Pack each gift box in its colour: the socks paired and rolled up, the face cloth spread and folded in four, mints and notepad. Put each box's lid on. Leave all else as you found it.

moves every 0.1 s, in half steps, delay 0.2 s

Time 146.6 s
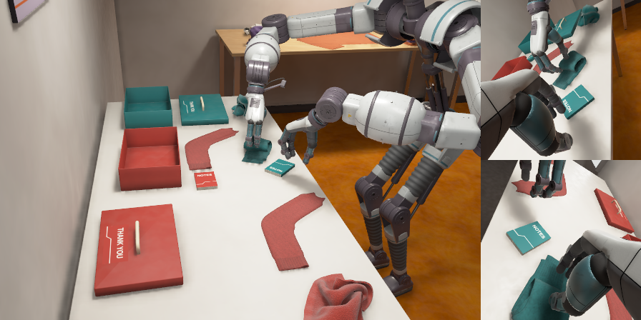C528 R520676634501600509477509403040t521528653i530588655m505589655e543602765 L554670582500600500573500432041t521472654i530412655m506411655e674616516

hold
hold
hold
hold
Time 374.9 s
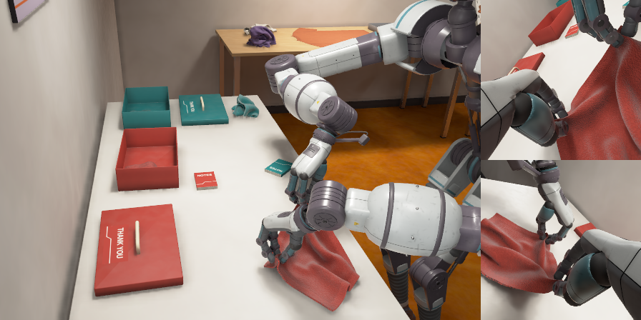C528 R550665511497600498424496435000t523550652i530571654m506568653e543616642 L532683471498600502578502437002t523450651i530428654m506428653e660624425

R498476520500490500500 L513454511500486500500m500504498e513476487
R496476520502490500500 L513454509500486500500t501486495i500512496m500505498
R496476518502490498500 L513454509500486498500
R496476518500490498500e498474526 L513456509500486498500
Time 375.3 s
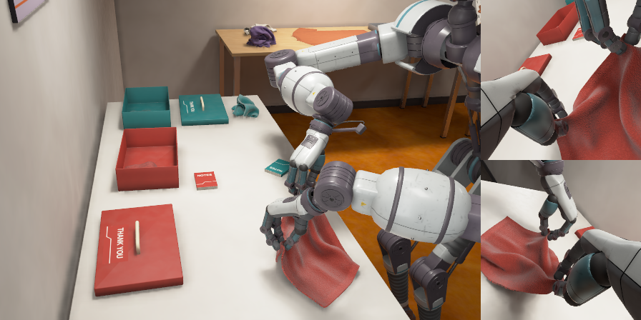C528 R549660515498600498429497430000t523550652i530571654m506568653e542612648 L534674473499600500584501445002t522450652i529428654m506428654e663620423

R496474520500490498500 L513454511500486498500
R496466524502488498500 L518454516500486500500
R496464526502486498500 L522456520500486500500
R498460526500486500500 L524454520500484500500
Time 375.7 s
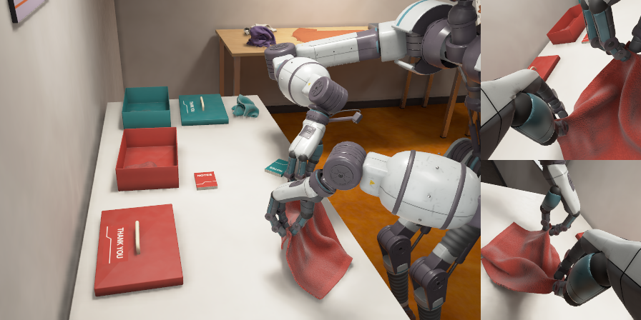C528 R548655519499600498434498425000t524550652i529571654m506568653e542607653 L537664475500600500589500455001t522450652i530428654m506429654e665616421

R498462526500486500500 L524454520502484500500
R496462526502486498500 L522456520502484498500
R496462526502486498500 L522456520500484498500
R496462526502486498500e503466532 L522454520500484500500
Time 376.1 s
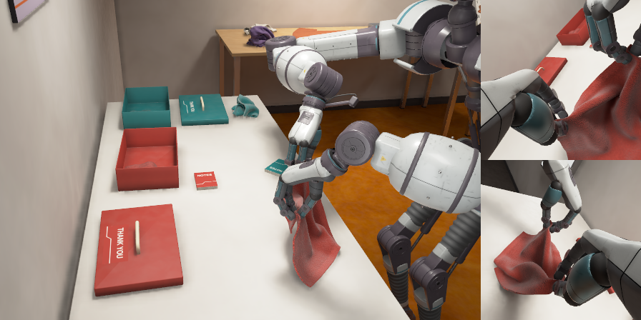C528 R548646525499600499443498418000t524550652i529571654m506568653e542602661 L542654479500600500594500466001t522450652i530428654m506429654e668613419

R498460526502486498500m500498499 L522454520500484500500e501480494
R498458526500488498500 L522454520500484500500e497478494
R498462526500488498500 L522456520500484498500
R496466524502488500500 L520462520500484498500
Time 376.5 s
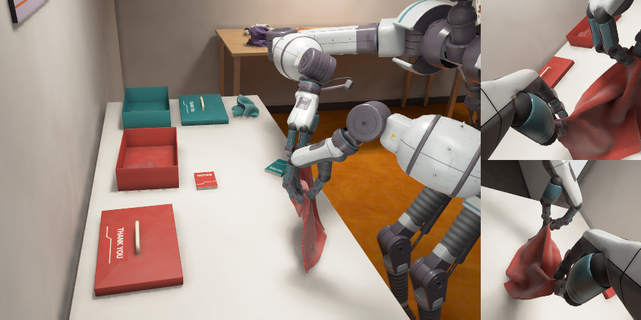C528 R547638531500600500452500412000t524550652i529571654m506568653e543595668 L547644483500600500597500478001t522450652i530428654m506429654e669609418

R496466520502488500500 L516464521500484500500
R498466518500488498500 L514466521500486500500
R498464520500488498500 L514466521500486498500
R498466520500488500500 L516466521500486498500
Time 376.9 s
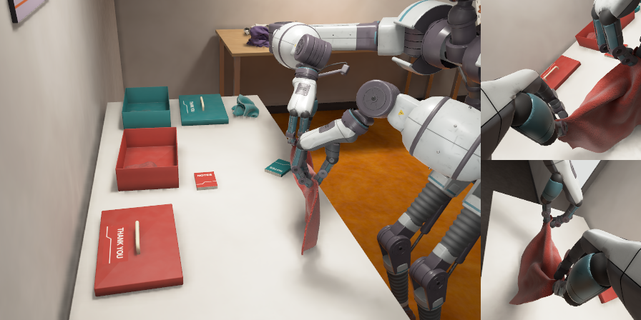C528 R547630536500600500460500408000t524550652i529571654m506567653e544591674 L551635488500600500599500490001t521450652i530428654m506429654e667607417

R496466520500488500500 L516466521500486500500
R496466520500490500500 L516466521500484500500
R497470516500490498500e505480516 L514470519500486500500
R499484508 L507484509
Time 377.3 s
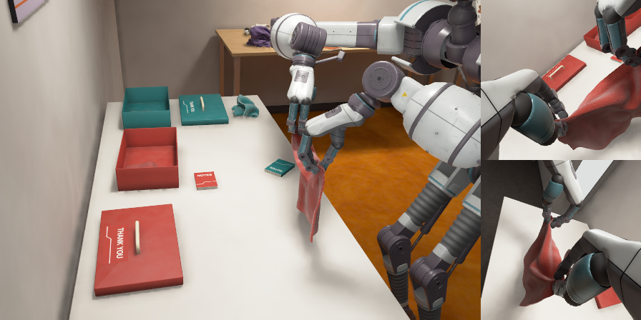C528 R546622541500600500468500405000t524550652i529571654m506567653e546587678 L554627492500600500600500501001t521450652i530428654m506429654e664605418

R500496502
hold
L500500500
hold
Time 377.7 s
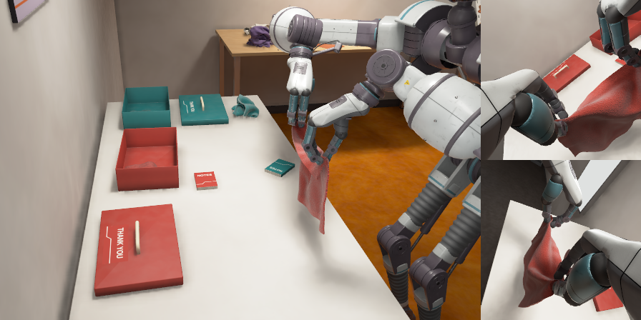C528 R546618543500600500473500404000t524550652i529571654m506567653e547585681 L556623495500600500600500507001t521450652i530429654m506429654e661604418

hold
hold
hold
hold
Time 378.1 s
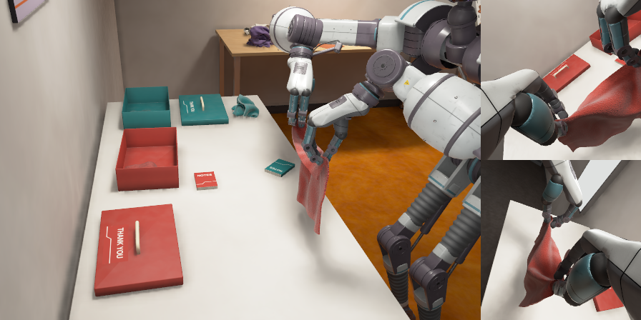C528 R546618543501600500473500404000t524550652i529571654m506567653e547585681 L556623495500600500600500507001t521450652i530429654m506429654e661604418

hold
hold
hold
hold
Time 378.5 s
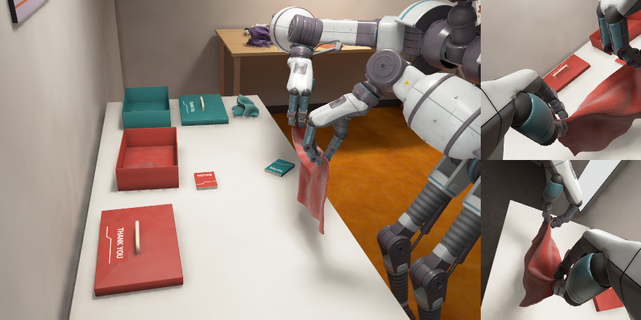C528 R546618543501600500473500404000t524550652i529571654m506567653e547585681 L556623495500600500600500507001t521450652i530429654m506429654e661604418

hold
hold
hold
hold
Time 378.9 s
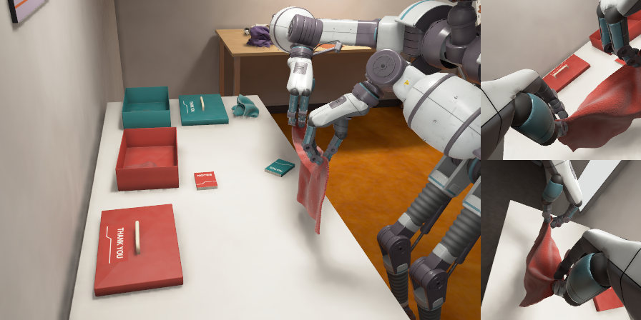C528 R546618543501600500473500404000t524550652i529571654m506567653e547585681 L556623495500600500600500507001t521450652i530429654m506429654e661604418

hold
hold
hold
hold
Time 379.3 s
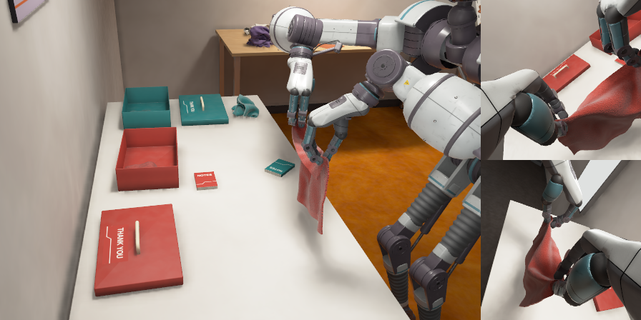C528 R546618543501600500473500404000t524550652i529571654m506567653e547585681 L556623495500600500600500507001t521450652i530429654m506429654e661604418

hold
hold
hold
hold
